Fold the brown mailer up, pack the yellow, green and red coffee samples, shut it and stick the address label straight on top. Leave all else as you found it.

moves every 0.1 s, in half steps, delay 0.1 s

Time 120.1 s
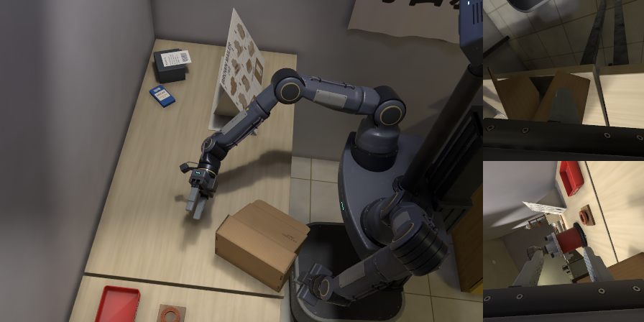C553 R493827445479518404524596513060e562768527 L573848401471584545448526419000e618725371

R532506529499474519500
R527504526498480515500
R522502519499484511500
R514500513498490507500
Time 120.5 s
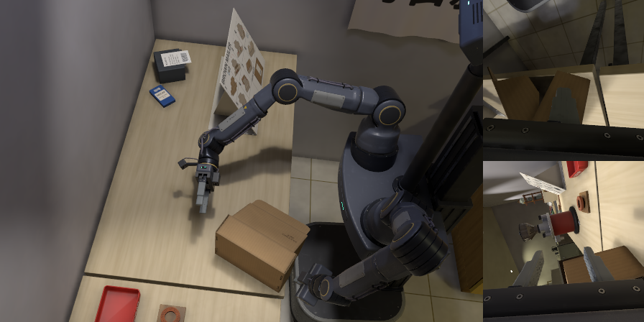C553 R498828450492516402511598515060e561770529 L573848401471584545448526419000e618725371

hold
R505500503
hold
hold
R512520489
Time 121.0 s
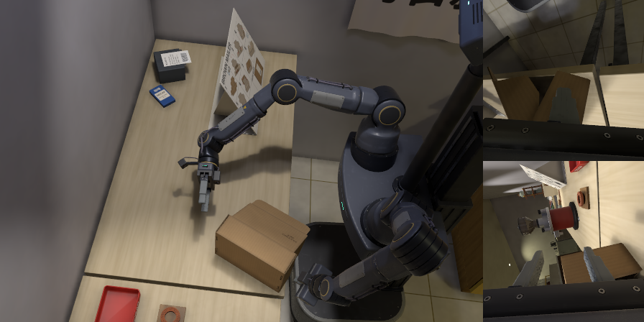C553 R499828451494515401510598514060e561771530 L573848401471584545448526419000e618725371

R522544474501500502500
R528556466
R527552468 L501498502
R531552467 L493498506
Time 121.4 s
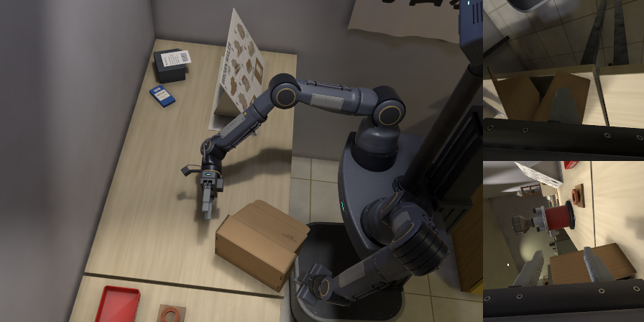C553 R503837445494515401509599515060e560777527 L573848401471584545448526419000e618725371

R535550468 L486498510
R534536473 L482498511498498501500
R528522482 L482498511
R522508488 L487498512
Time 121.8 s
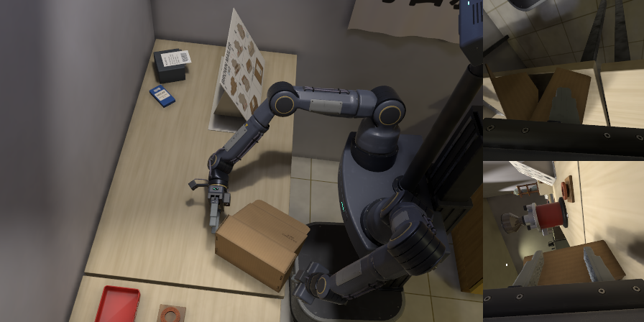C553 R509846439494515401509599515060e560781525 L570848403471585545449526418000e616726372

R515502494 L490498509
R511496495 L491498506
R510498497 L493498506
R510498497
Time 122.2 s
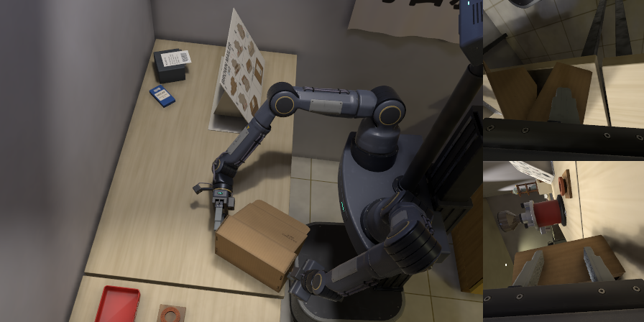C553 R512847438493515401509599515060e560780525 L568848404471585544449526418000e615726373

hold
L497498505
hold
hold
R511498495 L496498507
